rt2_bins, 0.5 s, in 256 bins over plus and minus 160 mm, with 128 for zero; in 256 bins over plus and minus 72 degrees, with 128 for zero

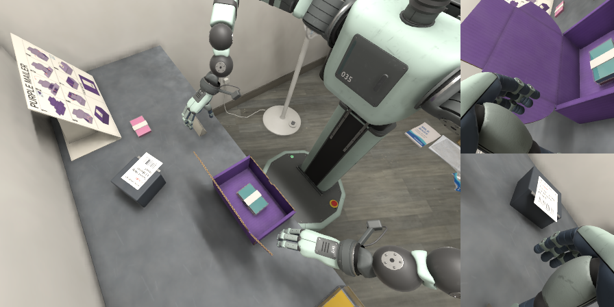R 477 -267 904, 4 1 -100, 100 6 4, 72, tips 13 -3 105, 18 82 105, 3 82 105, -10 82 102. L 464 217 935, 12 -17 -98, -57 80 -20, 75, tips 12 5 104, 18 -83 105, 3 -83 105, -11 -83 102. Base. Camera 651 198 1510, -27 -42 -86, -85 53 0

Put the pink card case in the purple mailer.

0 168 44 128 129 128 126 26 128 128 128 128 128 128 128 128 128 128 128 128 128 128 128 128 128 128 18 128 128 128 128 128 128 128 128 128 128 128 128 128 128 128
